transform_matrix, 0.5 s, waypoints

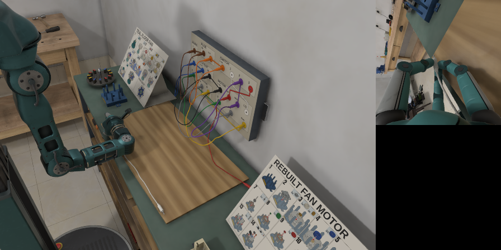R 320 267 887, -3 84 -55, 3 -54 -84, 5, tips 0 -19 152, 6 3 153, -6 3 153. Base. Camera 121 -834 1766, 38 67 -63, 88 -48 2
matrix: 0.999 0.028 -0.034 0.320 0.044 -0.545 0.837 0.267 0.005 -0.838 -0.545 0.887; gripper: 0.005; thumb: 0.000 -0.019 0.152; index: 0.006 0.003 0.153; middle: -0.006 0.003 0.153
base: 0.000 0.000 0.000

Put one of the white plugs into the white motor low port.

matrix: 0.999 0.026 -0.036 0.312 0.045 -0.545 0.837 0.266 0.002 -0.838 -0.546 0.910; gripper: 0.007; thumb: 0.000 -0.011 0.148; index: -0.010 -0.005 0.143; middle: 0.011 -0.007 0.143
